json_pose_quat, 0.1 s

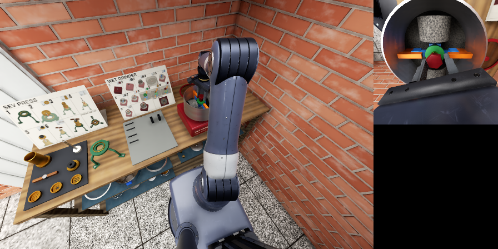R 543 -137 234, 0 0 -100, 90 43 0, 43. Base. Camera 10 131 757, 55 -18 -81, -31 -95 0
{"arm": {"position": [0.543, -0.137, 0.234], "rotation": [0.000, -0.535, -0.845, -0.001], "gripper": 0.043}, "base": [0.000, 0.000, 0.000]}

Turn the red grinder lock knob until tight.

{"arm": {"position": [0.542, -0.137, 0.234], "rotation": [0.000, -0.535, -0.845, 0.000], "gripper": 0.003}}
